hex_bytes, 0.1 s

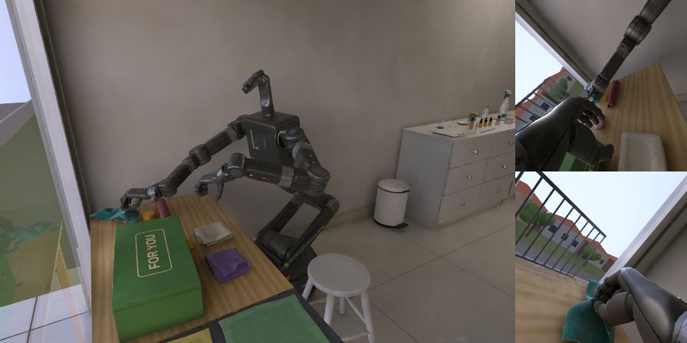R -619 656 1277, -58 82 -1, -82 -58 0, 0, tips 16 42 122, 22 58 125, 4 57 125, -13 52 122, -28 54 109. L -198 525 1131, -22 97 14, 81 26 -52, 46, tips 15 -16 125, 21 -77 126, 4 -77 126, -13 -77 121, -28 -79 110. Base. Camera 1419, -1 35 94, 100 1 0

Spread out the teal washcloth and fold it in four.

7FD8207AD800800800FFF800800800800800800800800800800800800800800800800800800800800800852800800800800800800800800800800800800800800800800800800
